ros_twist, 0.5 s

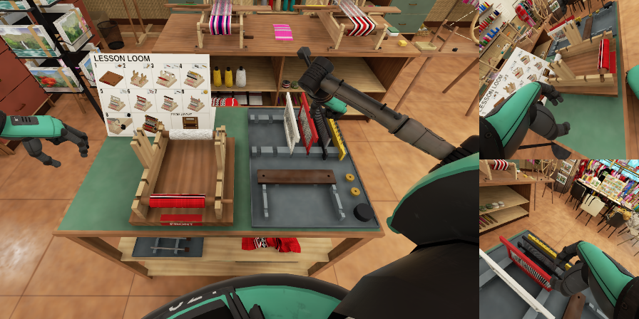R 492 -454 984, 26 -3 -96, -11 -99 0, 28, tips 15 25 124, 24 69 125, 6 68 125, -10 40 67, -21 39 60. L 543 255 1007, 0 0 -100, -32 95 0, 44, tips 15 -17 124, 24 -76 125, 6 -77 125, -10 -40 66, -21 -39 60. Base. Head -20 51. Camera 80 -27 1427, 58 -22 -79, -35 -94 1

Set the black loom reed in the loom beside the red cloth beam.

right_twist: {linear: {x: 0.080, y: -0.137, z: -0.047}, angular: {x: 0.00, y: -0.05, z: -0.44}}
right_gripper: {position: 0.028}
right_thumb: {thumb_x: 0.000, thumb_y: 0.000, thumb_z: 0.000}
right_index: {index_x: 0.000, index_y: 0.000, index_z: 0.000}
right_middle: {middle_x: 0.000, middle_y: 0.000, middle_z: 0.000}
right_ring: {ring_x: 0.000, ring_y: 0.000, ring_z: 0.000}
right_little: {little_x: 0.000, little_y: 0.000, little_z: 0.000}
left_twist: {linear: {x: 0.000, y: 0.000, z: 0.000}, angular: {x: 0.00, y: 0.00, z: 0.00}}
left_gripper: {position: 0.045}
left_thumb: {thumb_x: 0.000, thumb_y: 0.000, thumb_z: 0.000}
left_index: {index_x: 0.000, index_y: 0.000, index_z: 0.000}
left_middle: {middle_x: 0.000, middle_y: 0.000, middle_z: 0.000}
left_ring: {ring_x: 0.000, ring_y: 0.000, ring_z: 0.000}
left_little: {little_x: 0.000, little_y: 0.000, little_z: 0.000}
cmd_vel: {linear: {x: 0.000, y: 0.000}, angular: {z: 0.000}}
head: {pan: 0.00, tilt: 0.00}
